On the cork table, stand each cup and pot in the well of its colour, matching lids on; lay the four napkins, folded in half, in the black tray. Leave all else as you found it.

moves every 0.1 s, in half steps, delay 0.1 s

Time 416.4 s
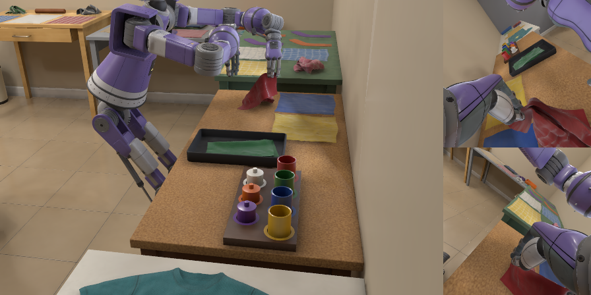C526 R506642729500600500519500598000t514540624i521549625m504549625r488551622e488600632 L550642720500600500501500600000t515467626i522453624m508452626r488453622e510598803

Rm501500500
R503504500 L498502499
R506514499500502500500 L498504496500502500500
R511526498500506500500 L498508493
R518538496500510500500 L499510492500504500500
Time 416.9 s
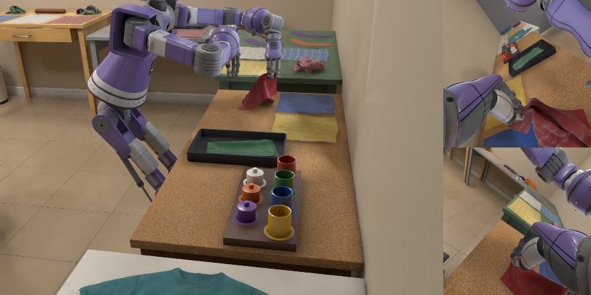C526 R507644729500600500520500598000t514539624i521548625m504549625r488551622e488601632 L549642719500600500502500600000t515467626i522453624m508452626r488453622e510598803

R524548495500512500500 L498510489500504500500
R524552495500514500500i501501500 L498510489500504500500
R524554495500514500500 L498510489
R525552496500512500500 L497510490500504500500
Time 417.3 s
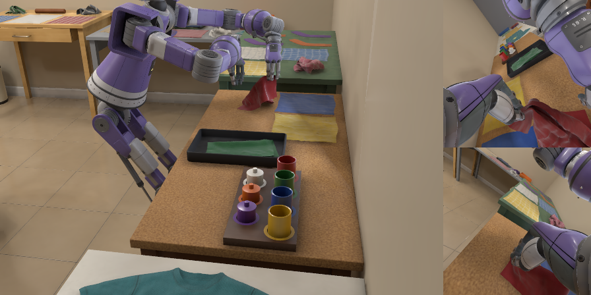C526 R512653728500600500529500596000t514539624i521548625m504549625r488551622e486606632 L549644717500600500505500600000t515467626i522453624m508452626r488453622e510599801

R525552496501512498500 L497510490
R522552497501512498500 L497512490500504500500
R521550496500512500500 L497512490500504500500
R517542498500508500500 L497510490500504500500
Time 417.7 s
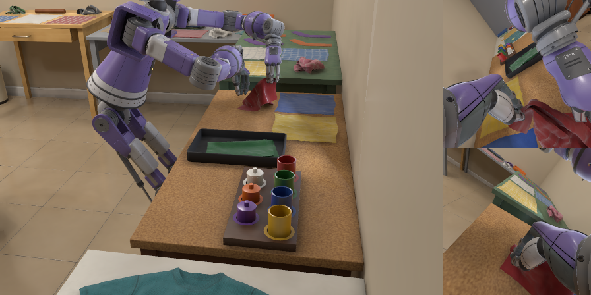C526 R517664727500600501537499593000t514539624i522548625m504549625r488551622e485612633 L548647715500600500507500600000t515467626i522453624m508452626r488453622e511600799

R514536501500506500500e498514506 L498510489500504500500
R510534503501504498500e498512506 L498510489
R509534502500504500500t502513495i499493497m500495499r500496500 L497510490500504500500
R507532500500504500500t503524489i498487494m500492497 L497510490
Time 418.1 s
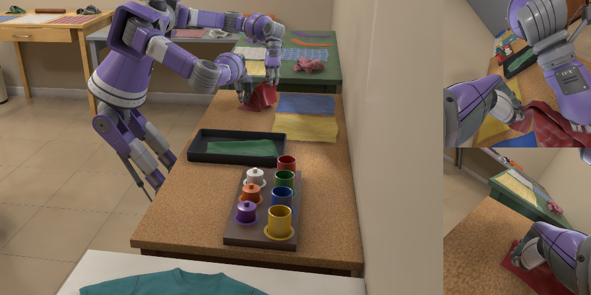C526 R519672727500600501540499591000t514539624i522548625m504549625r488551622e484616635 L548649713500600500510500600000t515467626i522453624m508452626r488453622e511601797

R507526500t504530485i497484491m500491495 L497510490500504500500
R504520501i498484492m501492495 L497510490
R503516500 L497510490499504502500
R500512500t507526487 L498510489
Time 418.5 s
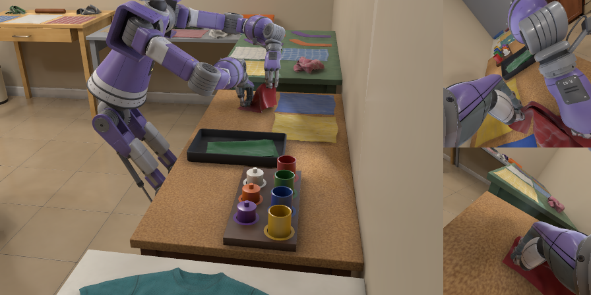C526 R521677727500600501542499591000t512544622i521547625m503548625r488547622e483619636 L547651711500600500512500599000t515467626i522453624m508452626r488453622e512602795

R500512500t506526487 L498510489498504499500
R500512500 L497508490
R500508500 L499506494500502500500
R500506500 L500502497
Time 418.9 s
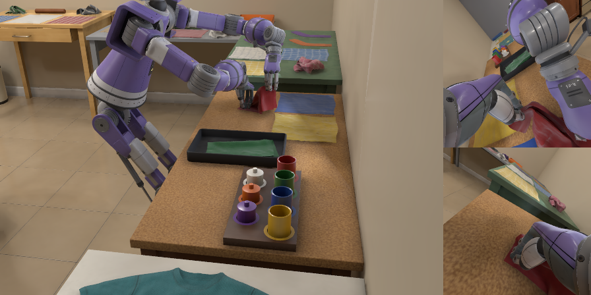C526 R521679727501600501542499591000t513544622i522548625m506549625r488547622e483620637 L547653709500600500515500599000t515467626i522453624m508452626r488453622e512604793

hold
L500500500
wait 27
R498506499500502500500
R498506496500504500500
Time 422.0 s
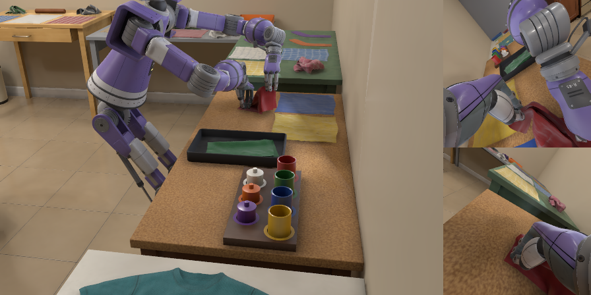C526 R521679727501600501542499591000t513544623i522547625m506548625r488547622e483620637 L547653709500600500515500599000t515467626i522453624m508452626r488453622e512604793

R495506494500506503500
R493506492500506503500
R491508488499506502500
R490508487500508500500
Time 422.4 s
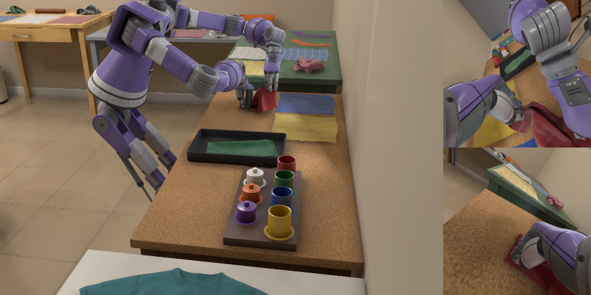C526 R520679727501600501545499589000t513544622i522548625m506549625r488547622e482621636 L547653709500600500515500599000t515467626i522453624m508452626r488453622e512604793

R488508486499508502500
R488508486499508502500
R489508484499508502500
R489508484499510502500
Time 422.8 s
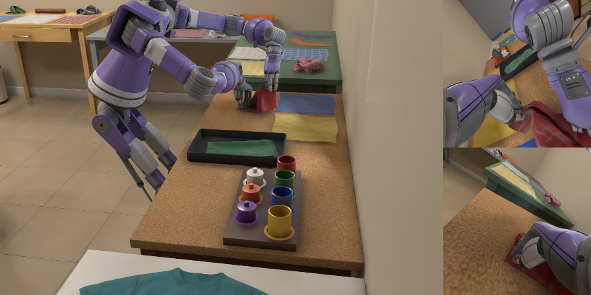C526 R518679725501600501549498587000t513544622i522548625m506549625r488547622e479622633 L547653709500600500515500599000t515467626i522453624m508452626r488453622e512604793

R489508484499510502500
R488508486499508502500
R488508486499508502500
R488508486500508503500
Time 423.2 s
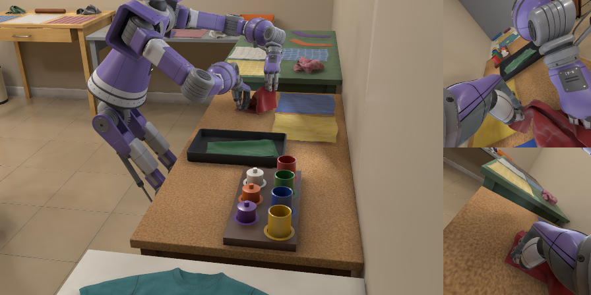C526 R517679722502600501554498584000t513545622i522548625m506549625r488547622e477623631 L547653709500600500515500599000t515467626i522453624m508452626r488453622e512604793

R488508486500508503500
R489508484499508502500
R489508484499510502500
R489508484499510502500
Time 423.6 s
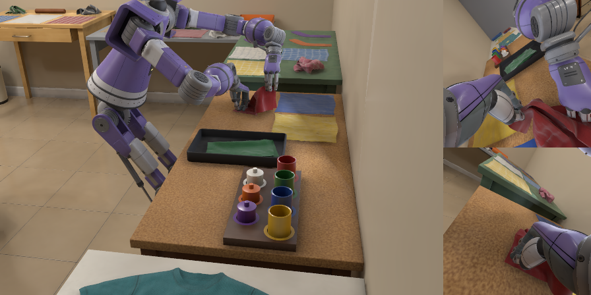C526 R515679720501600501558498581000t513545622i522548625m506549625r488547622e475624630 L547653709500600500515500599000t515467626i522453624m508452626r488453622e512604793

R488508486499510502500
R488508486499508502500
R488508486499508502500
R488508486500508503500
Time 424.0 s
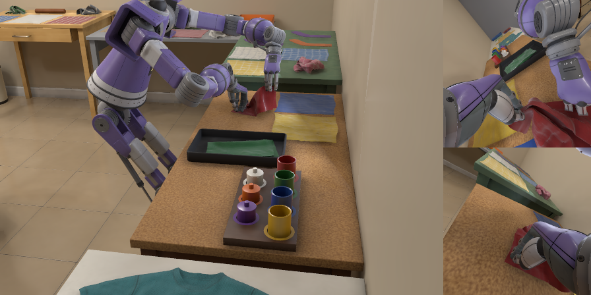C526 R513679718502600501563498578000t513545622i522548625m506549625r488547622e473625628 L547653709500600500515500599000t515467626i522453624m508452626r488453622e512604793

R488508486500508503500
R489508484498508503500e492500491
R489508484498510503500e492500491
R489508484499510502500
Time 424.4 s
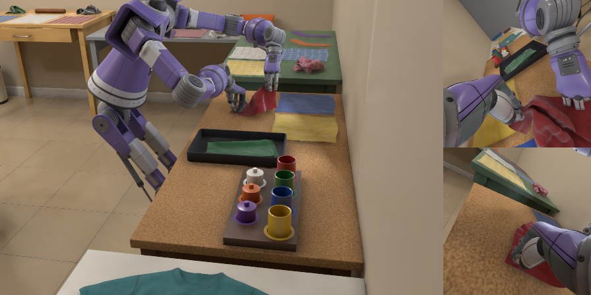C526 R511679716501600501567498574000t513545622i522548625m506549625r488547622e470626626 L547653709500600500515500599000t515467626i522453624m508452626r488453622e512604793

R488508486499508502500
R488508486499508502500
R488508486499510502500
R488508486499510502500
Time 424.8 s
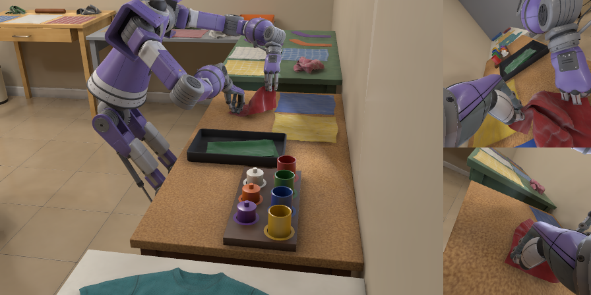C526 R509679714501600501571498570000t513545622i522548625m506549625r488547622e468627624 L547653709500600500515500599000t515467626i522453624m508452626r488453622e512604793

R488508486500508503500
R490508487500506503500
R493508490
R495508494499502502500
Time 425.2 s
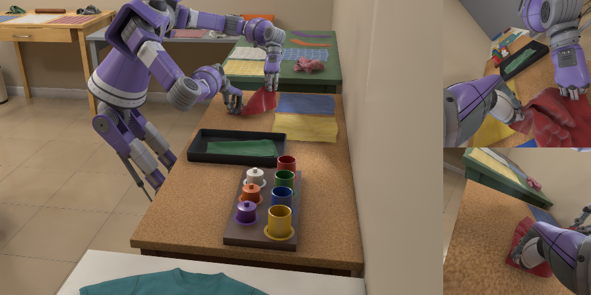C526 R508679712501600501575498566000t513545622i522548625m506549625r488547622e466627623 L547653709500600500515500599000t515467626i522453624m508452626r488453622e512604793

R498508496499502502500
hold
hold
R498500496 L501500498500502500500
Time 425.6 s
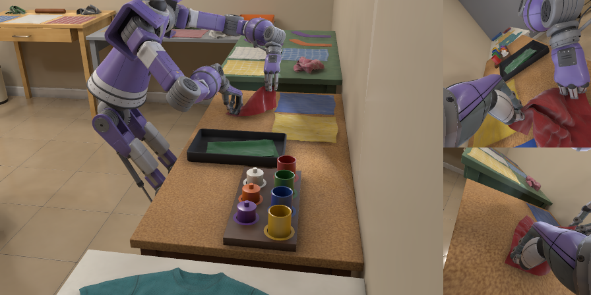C526 R508679712501600501575498566000t513545622i522548625m506549625r488547622e466627623 L547653709500600500515500599000t515467626i522453624m508452626r488453622e512604793

R498490496 L502502497
R500480497 L502502494500502500500
R502474501t505525488 L502502494
R505474506t504517492i498490495m499494496r500503500 L504502495500502500500
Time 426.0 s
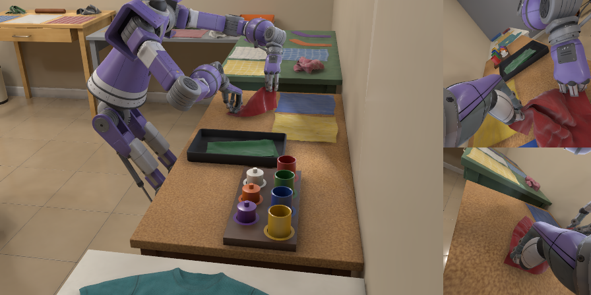C526 R507677711501600501575499566000t513545622i522548625m506550625r488547622e466627623 L547653708500600500516500599000t515467626i522453624m508452626r488453622e513604792

R512476511t503505498i499498498m499499498r500505500 L504502495
R516484515t502491501i501510500m499511501r500512500 L504502495500502500500
R520490520t501493502i500506501m499506501r500506500 L504502495
R520496523t501489502i501510501m499508501r500508500 L504502495500502500500
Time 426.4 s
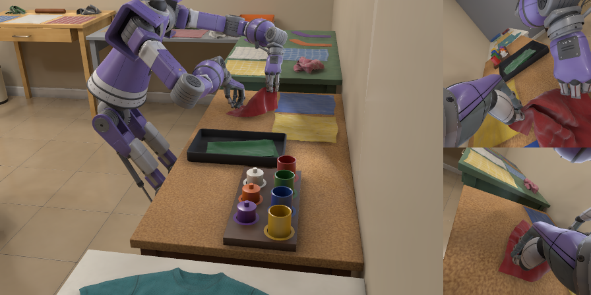C526 R510672714500600501575499566000t514542623i522553625m504555625r487555622e469625624 L548654707500600500517500598000t515467626i522453624m508452626r488453622e513604790

R520498523t500495501i500505501m500503500r500503500 L502502494500502500500
R520498523500502500500t500491500i500508500m500508500r500508500 L502502494500502500500
R522496521t501499500i499501499m500501499r500502500e522496521 L504502495500502500500
R520496523t501494500i499505499m500505499r500506500 L504502495500502500500
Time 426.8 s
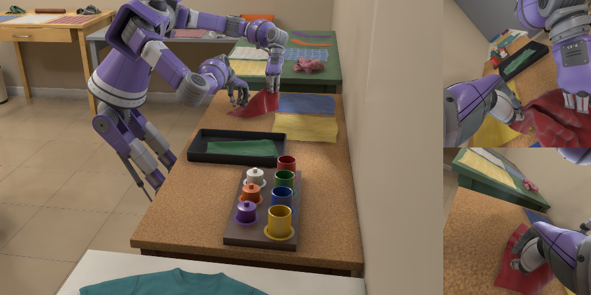C526 R514672718500600501576499565015t514532624i522562626m504562626r487562622e473626629 L548654706500600500519500598000t515467626i522453624m508452626r488453622e513605789

R522498521501500498500t501499500i499502500m500501500r500502500 L504502495500502500500
R520498523t500493500i500508500m500508500r500507500 L502502494500502500500
R522496521t500498500i500502500m500503500r500502500 L504502495
R520496523t500493500i500507500m500507500r500507500 L504502495500502500500
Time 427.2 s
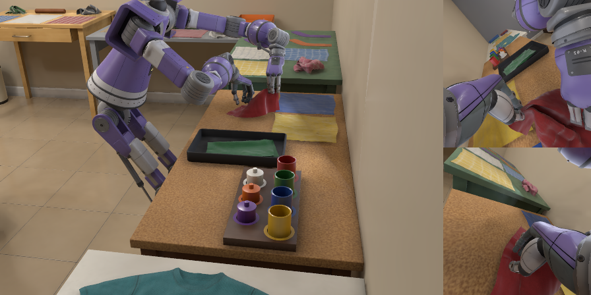C526 R519671723501600501576499565024t515528624i521567625m504567625r487567622e477625633 L549654705500600500520500598000t515467626i522453624m508452626r488453622e514605787

R520498523500502500500t500489500i500510500m500510500r500510500 L504502495500502500500
R522498524t500484500i500515500m500515500r500515500 L502502494500502500500
R522498521t500484500i500515500m500515500r500515500 L501502496500502500500
R520504517
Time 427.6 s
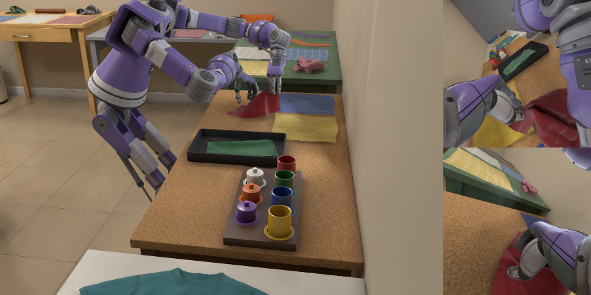C526 R523671728501600501576499565049t515515624i521579625m504579625r487579622e481626639 L550655704500600500521500598000t515467626i522453624m508452626r488453622e514605785

R519512512
R514518505r500502500
R508520499
R506522495
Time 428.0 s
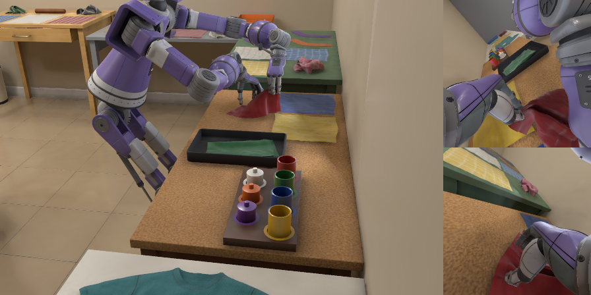C526 R526673730501600501576499565064t515507624i521586625m504586625r487587622e482626642 L550655703500600500522500598000t515467626i522453624m508452626r488453622e514605785

R506522495
R505520496
R501516498
R501512498
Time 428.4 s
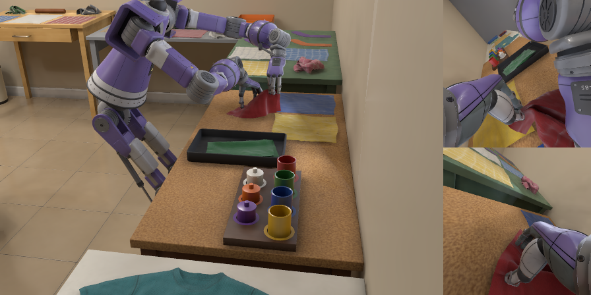C526 R528677729501600501576499565065t515507624i521586625m504586625r487587622e481628642 L550655703500600500522500598000t515467626i522453624m508452626r488453622e514605785

R501512498
R501512498e501500498
R500512500e501498498
hold
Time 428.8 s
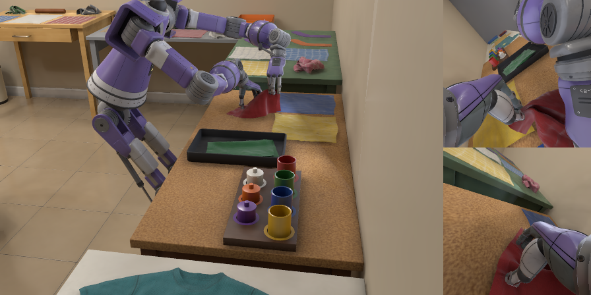C526 R528679729501600501576499565065t515506624i521586625m504586625r487587622e481628642 L550655703500600500522500598000t515467626i522453624m508452626r488453622e514605785

hold
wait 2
Rt500504500i500497500m501497500r500498500
Rt500506500i500495500m500495500r500495500
hold
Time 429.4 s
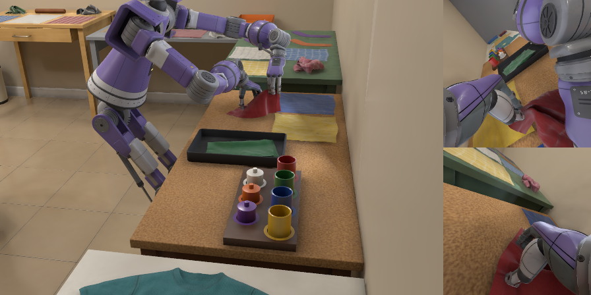C526 R528679729501600501576499565064t515506624i521585625m504586625r487586622e481628642 L550655703500600500522500598000t515467626i522453624m508452626r488453622e514605785

Ri500495500m500495500r500495500
Rt500507500i500495500m500495500r500495500 L503500500
Ri500495500m500495500r500495500
Rt501502500i500495500m500495500r500495500
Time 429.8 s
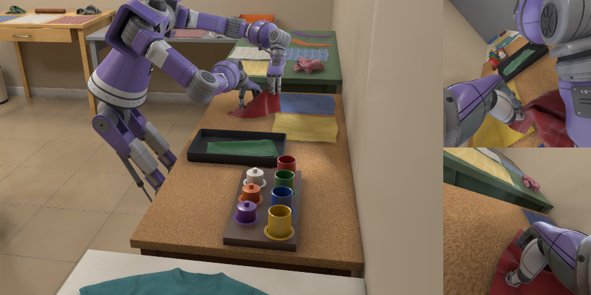C526 R528679729501600501576499565058t514507624i521579625m504581625r487580622e481628642 L550655703500600500522500598000t515467626i522453624m508452626r488453622e514605785

Ri500495500m500495500r500495500
Ri500495500m500495500r500495500
Ri500495500m500495500r500494500
Ri500494500m500495500r500494500
Rm500495500r500494500
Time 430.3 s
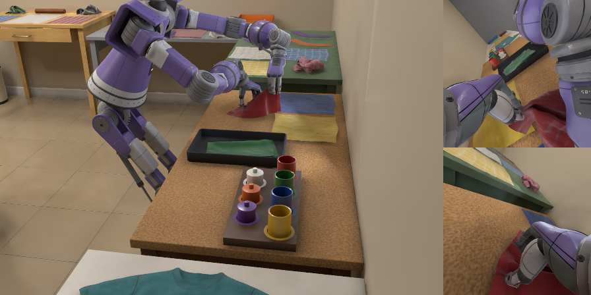C526 R528679729501600501576499565054t515506624i521575626m504574625r487572622e481628642 L550655703500600500522500598000t515467626i522453624m508452626r488453622e514605785

Ri500494500m500495500r500494500
Ri500493499m500495500r500494500
Ri500497499m500495500r500494500 L500500500
Rm500495500r500494500
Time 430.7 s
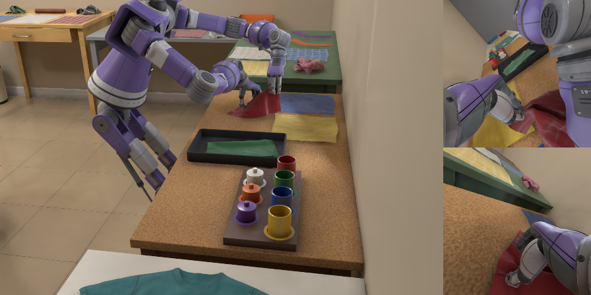C526 R528679729501600501576498565049t515506624i521572626m504568625r487564622e481628642 L550655703500600500522500598000t515467626i522453624m508452626r488453622e514605785

Rm500495500r500494500
Ri500501500m500495500r500494500
Rm500495500r500494500
Rm500495500r500494500
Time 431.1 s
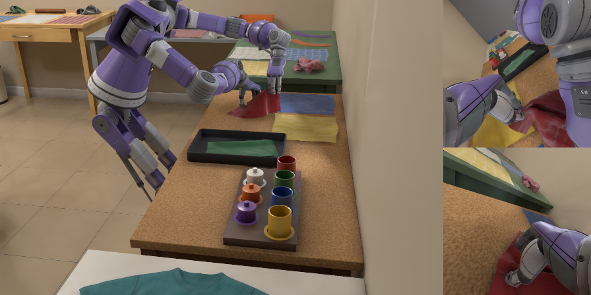C526 R528679729501600501576499565046t515506624i521571625m504563625r487557622e481628642 L550655703500600500522500598000t515467626i522453624m508452626r488453622e514605785

Rm500495500r500494499
Rm500495500r500494499
Rm500495500r500495500
Rm500495500
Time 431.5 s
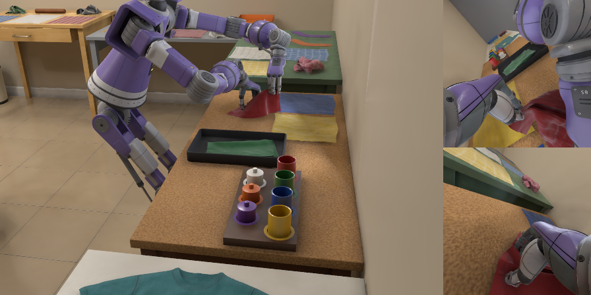C526 R528679729501600501576498565044t515506624i521571625m504559625r487549621e481628642 L550655703500600500522500598000t515467626i522453624m508452626r488453622e514605785

Rm500495500
Rm500495500
Rm500495500
Rm500495500
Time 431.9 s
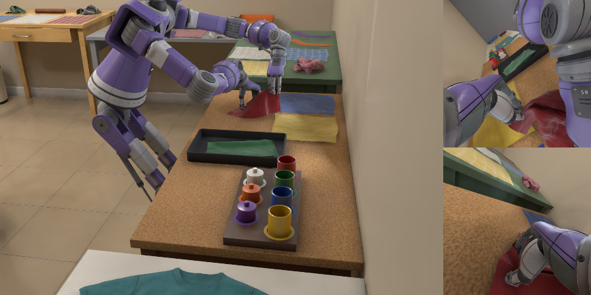C526 R528679729501600501576498565041t515506624i521571625m504554625r487547622e481628642 L550655703500600500522500598000t515467626i522453624m508452626r488453622e514605785

Rm500495500
Rm500495500
Rt501519499i500495499m501497498r500509500
Rt502532496i500488498m501495497r500508500
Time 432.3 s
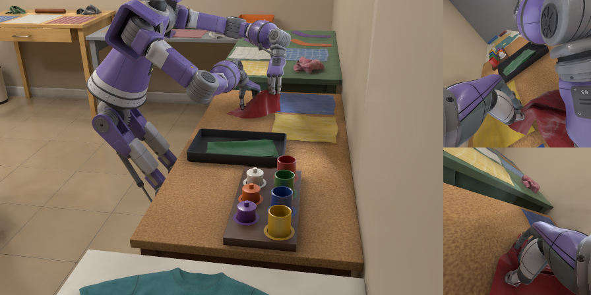C526 R528679729501600501576498565038t515507624i521571625m503549625r487547622e481628642 L550655703500600500522500598000t515467626i522453624m508452626r488453622e514605785

Rt503541492i499483496m501493496
Rt503536491i499485496m501492497r500499500
Rt502521493i500488497m501493498r500495500
Rt500516494i500490497r500494500
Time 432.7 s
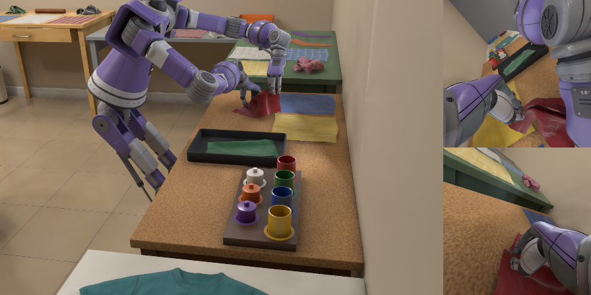C526 R528680729501600501576499565000t518536621i520557622m506544623r487554622e481628642 L550655703500600500522500598000t515467626i522453624m508452626r488453622e514605785

Rt500517494i500490497r500495500
Rt500519493i499489497r500496500
Ri499489496
Rt499520492i499488496
Rt499521492
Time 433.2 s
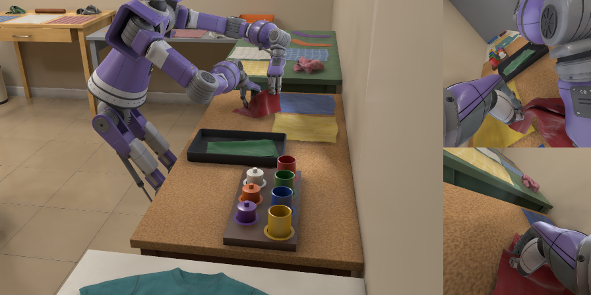C526 R528679729501600501576498565000t519536622i521555624m507544624r487547622e481628642 L550655703500600500522500598000t515467626i522453624m508452626r488453622e514605785

Ri499488495
hold
Rt499522491
R497504500i499487495
R497500500 L502496501
R497494500 L502494501
R498486499 L500492500
R500480500i498487494 L500494500
R500480500 L501494498
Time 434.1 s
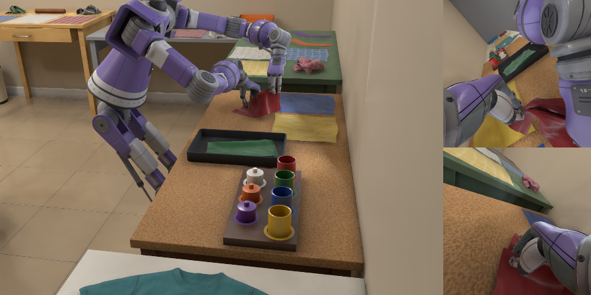C526 R528678728501600501576499565000t520536622i522555624m507544625r487547622e481628642 L550654704500600500522500598000t515467626i522453624m508452626r488453622e514605785

R498482499 L500494500
R497482498500498500500 L500494500
R494480498500494500500 L502492501
R492478497500492500500 L502492501500498500500
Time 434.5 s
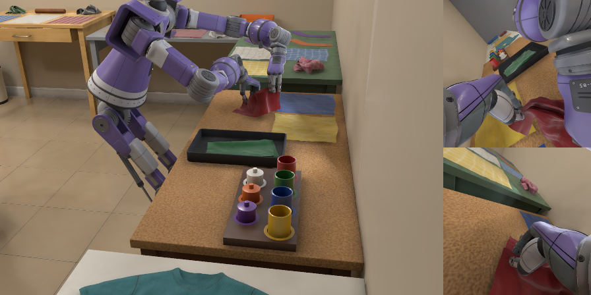C526 R527674728501600501576499565000t520536622i521554624m507544625r487547622e482626641 L550652704500600500522500598000t515467626i522453624m508452626r488453622e514604785

R489474494500490500500 L500492500
R486470495499486502500 L500490500500496500500
R485468494499486502500 L502488501500496500500e501488506
R485466494499486502500 L500488503500496500500e501486508
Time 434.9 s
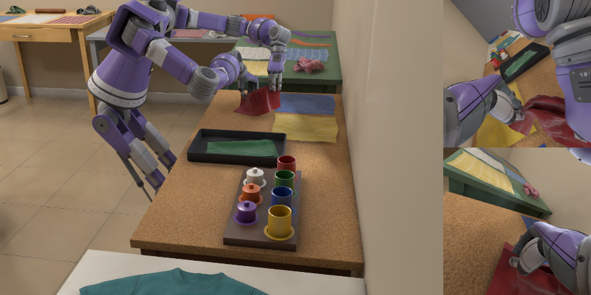C526 R525669727501600501571499570000t520536622i521554624m507544625r487547622e482623638 L550651704500600500520500598000t515467626i522453624m508452626r488453622e515603785

R483468492500484500500 L500488503500496500500
R483468492500484500500 L500488503500494500500
R482468491499486502500 L500488503
R483470490499486502500 L500490503500496500500
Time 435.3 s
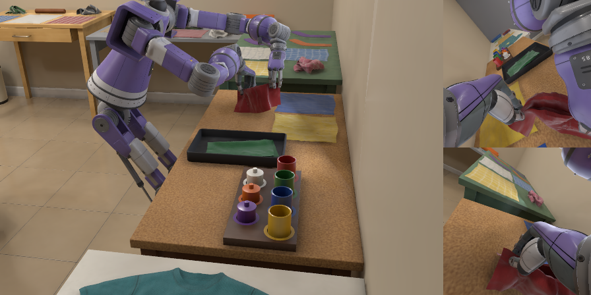C526 R522662726501600501563499578000t520536622i521554624m507544625r487547622e483618635 L550648704500600500517500599000t515467626i522453624m508452626r488453622e515601787

R484472491499484502500 L500492503500496500500
R487476490500484500500 L500492503500494500500
R487478490500486500500e499476484
R486482489500486500500 L500494500500496500500
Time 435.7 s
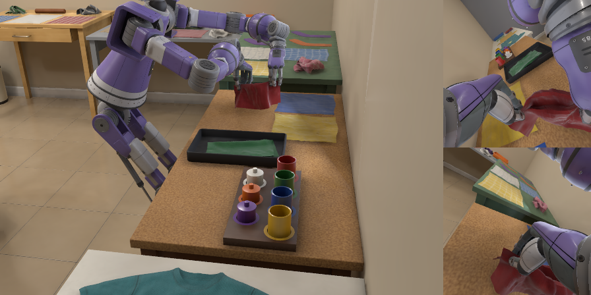C526 R518656724500600500553500585000t520536622i521554624m507544625r487547622e483613631 L550646705500600500513500599000t515467626i522453624m508452626r488453622e515600788

R488482489500486500500 L500494500500496500500
R487482488500484500500 L500494503500494500500
R486480489500484500500 L500494503500494500500
R487482488499486502500 L499494502500496500500
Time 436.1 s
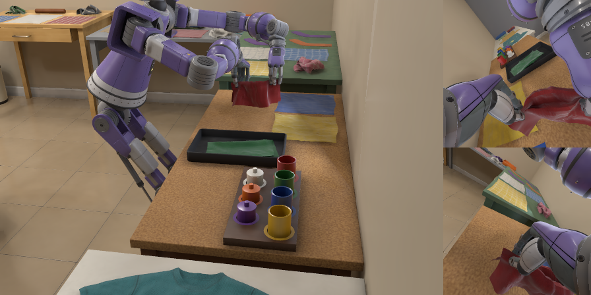C526 R516652722500600500545500589000t520536622i521554624m507544625r487547622e482610629 L550645705500600500510500599000t515467626i522453624m508452626r488453622e514600789

R487482488499486502500 L499494502500496500500
R487482488500484500500 L499494502500496500500
R487482488500484500500 L499494502500496500500
R487482488500486500500 L499496502500496500500
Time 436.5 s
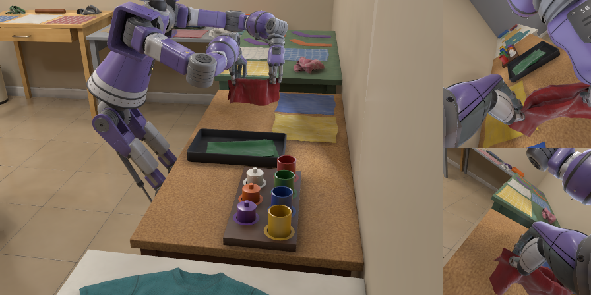C526 R513648719500600500535500594000t520536622i521554624m507544625r487547622e481608626 L550644705500600500507500600000t515467626i522453624m508452626r488453622e514599790

R487482488500486500500 L499496502500494500500
R487484488500486500500 L500494503
R488486489500488500500 L500494503500496500500
R492488491499490502500 L500496503500496500500
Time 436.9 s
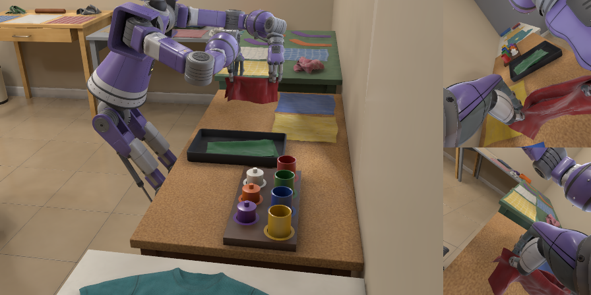C526 R510645717500600500526500597000t520536622i521554624m507544625r487547622e480605624 L550643706500600500504500600000t515467626i522453624m508452626r488453622e514598791

R493490492499492502500 L500498500
R495492496500494500500 L500498500500498500500
R497496498500496500500
R498498499
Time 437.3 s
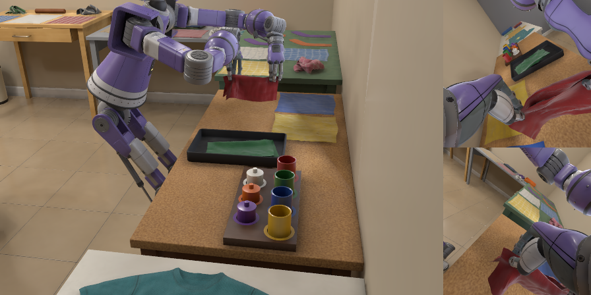C526 R508643715500600500520500598000t520536622i521554624m507544625r487547622e479604623 L550642706500600500502500600000t515467626i522453624m508452626r488453622e514598792

hold
hold
hold
hold
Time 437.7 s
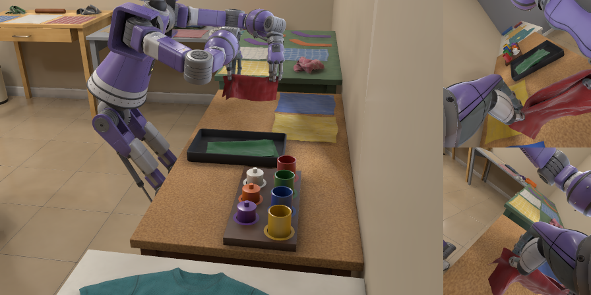C526 R508642715500600500519500598000t520536622i521554624m507544625r487547622e479604623 L550642706500600500501500600000t515467626i522453624m508452626r488453622e514598792

hold
hold
hold
hold
B500497500
